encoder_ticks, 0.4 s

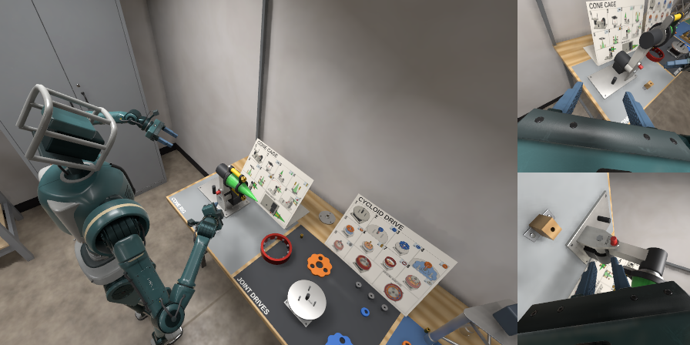R joints -5 46 -7 130 -118 46 -130, 432 -171 168, 63 63 -44, 0 57 82, 26. L joints 101 86 -97 124 -78 39 -12, 457 246 300, 57 -58 -58, -72 -70 -1, 74. Torso joints 485. Base. Camera 34 -837 1088, 52 53 -67, 75 -66 5
1986,2568,1971,3523,703,2568,574,26,3193,3028,946,3463,1163,2488,1908,74,485,0,0,2048

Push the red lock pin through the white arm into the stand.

done
